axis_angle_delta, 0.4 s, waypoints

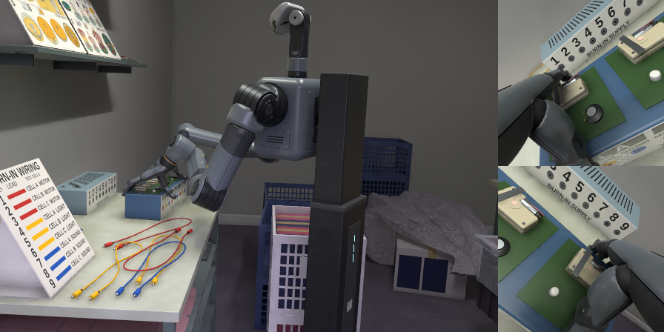R 671 -121 892, -15 -7 -99, 87 47 -16, 96, tips 17 -34 108, 30 116 116, 6 127 111, -20 126 108. L 549 114 886, 2 -1 -100, -89 -46 -1, 96, tips 16 34 109, 32 -135 102, 6 -133 107, -21 -136 100. Base. Camera -664 1527 1307, 49 -86 -16, -86 -51 4

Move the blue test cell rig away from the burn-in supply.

right position: -0.4 -0.1 -0.8; rotation: -0.38 0.49 0.78 1.9; thumb: 0.1 0.2 0.1; index: -0.1 -1.0 0.4; middle: 0.0 0.0 0.0; ring: 0.0 0.0 0.0
left position: -2.5 -1.4 -0.7; rotation: 0.22 -0.14 0.97 2.1; thumb: 0.1 -0.4 0.3; index: -0.1 0.8 0.7; middle: 0.0 0.6 0.3; ring: 0.1 0.6 0.5
base: 0.0 0.0 0.1
